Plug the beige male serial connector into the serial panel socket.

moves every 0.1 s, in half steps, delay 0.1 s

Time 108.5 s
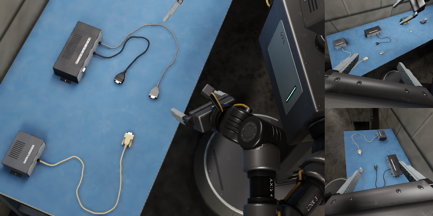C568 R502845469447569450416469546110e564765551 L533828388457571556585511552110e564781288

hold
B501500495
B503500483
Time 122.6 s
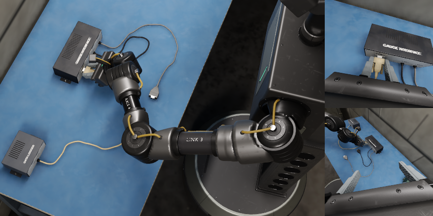C568 R523845516431569475442469576110e613765566 L451921453435571525536500593030e502860369

L498500500
L502500500500500500500
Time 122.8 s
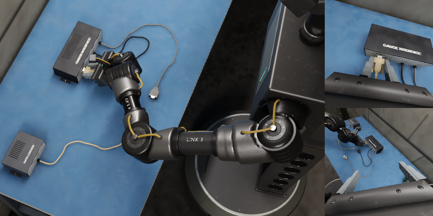C568 R523845516431568475442469576110e613765566 L451921453435571525536500593030e502860369

L504500499
hold
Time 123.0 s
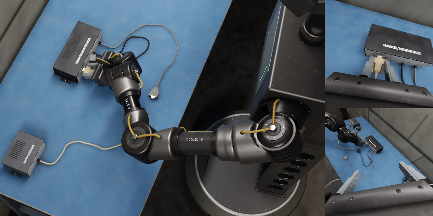C568 R522845516431569475442469576110e613765566 L451921453435571525536500593030e502860369

hold
L504500499500500498530
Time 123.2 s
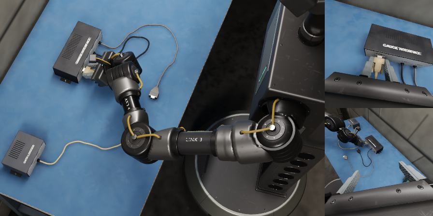C568 R522845516432569475442469576110e613765566 L451921453434571525536500593030e502860369

hold
hold
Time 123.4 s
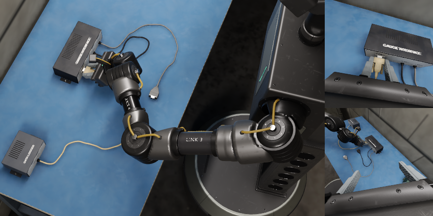C568 R522845516431569475442469576110e613765566 L451921453434571525536500593030e502860369

hold
hold
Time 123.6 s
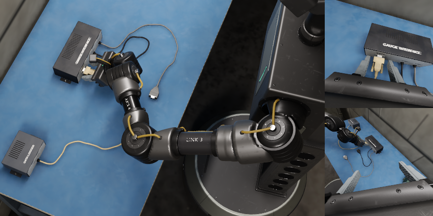C568 R523845516431569475442469576110e613765566 L452921453435572525536500593060e502860369

hold
L500498500
L506490499
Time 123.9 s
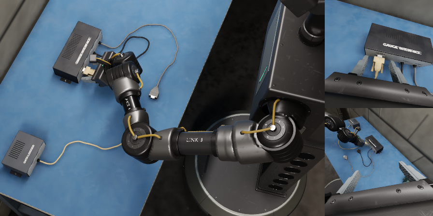C568 R523845516431569475442469576110e613765566 L452921453435572525536500593060e502860369

L511480496
L521466490
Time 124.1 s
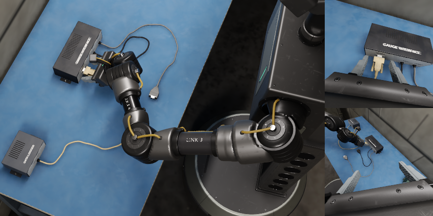C568 R522845516432569475442469576110e613765566 L453920453435572525536500593060e502860368

L528454487
L536444485
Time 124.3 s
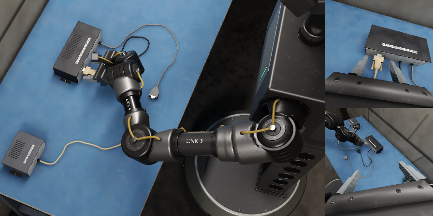C568 R523845516432569475442469576110e613765566 L454917452435572525536500593060e502860368

L540438485e505508505
L540438485e507508519
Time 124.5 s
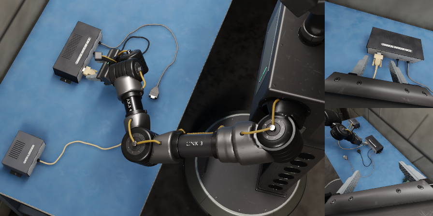C568 R523845516432569475442469576110e613765566 L458912451435572525536500593060e502861366

L535442490e497488529
L526456497500500500500e474438525
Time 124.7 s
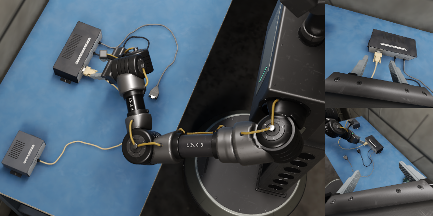C568 R523845516431569475442469576110e613765566 L463904449435571526536500593060e502861369

L513472496e458398516
L504490489498498498500e469420508
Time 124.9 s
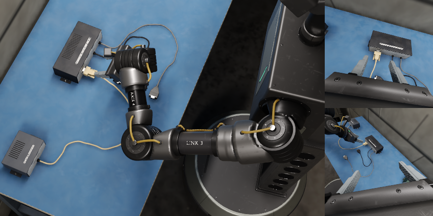C568 R523845516431569475442469576110e613765566 L465900449435571526537500593060e501857370

hold
hold
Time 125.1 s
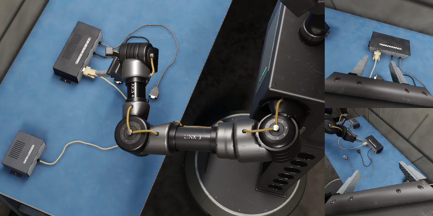C568 R523846516431569475442469576110e613765566 L466899448434571525536500593060e497848370

hold
hold
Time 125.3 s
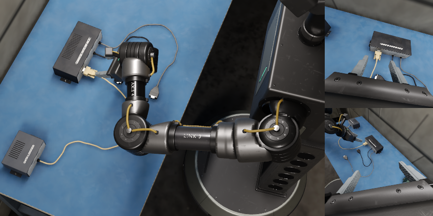C568 R523845516432569475442469576110e613765566 L466899447435572525536500593060e497847370

hold
hold
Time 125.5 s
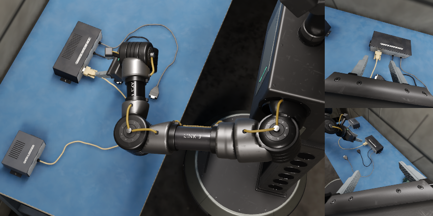C568 R523845516431569475442469576110e613765566 L466899447435572525536500593060e497847370

hold
hold
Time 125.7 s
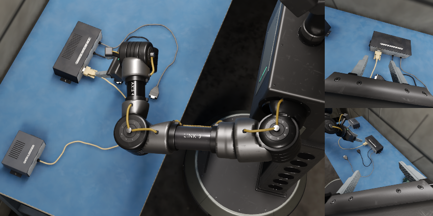C568 R523845516431569475442469576110e613765566 L466899447435572525536500593060e497847370

hold
hold
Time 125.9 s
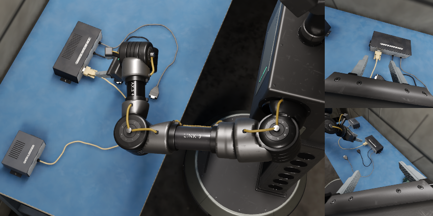C568 R523845516431569475442469576110e613765566 L466899447435572525536500593060e497847370

hold
hold
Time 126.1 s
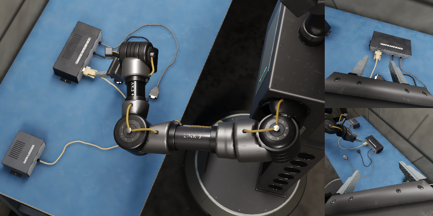C568 R523845516431569475442469576110e613765566 L466899447435572525536500593060e497847370

done
